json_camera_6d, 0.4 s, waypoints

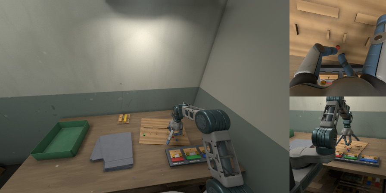R 250 319 833, 0 85 52, 79 32 -52, 8, tips 0 -14 155, 122 0 140, 0 13 153, -122 0 140. Base. Camera 769, 0 -85 -52
{"arm": {"position": [0.250, 0.319, 0.833], "rotation": [0.609, -0.416, 0.675, 0.793, 0.319, -0.519], "gripper": 0.008, "thumb": [0.000, -0.014, 0.155], "index": [0.122, 0.000, 0.140], "middle": [0.000, 0.013, 0.153], "ring": [-0.122, 0.000, 0.140]}, "base": [0.000, 0.000, 0.000]}

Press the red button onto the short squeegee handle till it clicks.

{"arm": {"position": [0.250, 0.326, 0.837], "rotation": [0.609, -0.416, 0.675, 0.793, 0.319, -0.519], "gripper": 0.022, "thumb": [0.000, -0.021, 0.158], "index": [0.124, 0.000, 0.138], "middle": [0.000, 0.020, 0.158], "ring": [-0.124, 0.000, 0.138]}, "base": [0.000, 0.000, 0.000]}
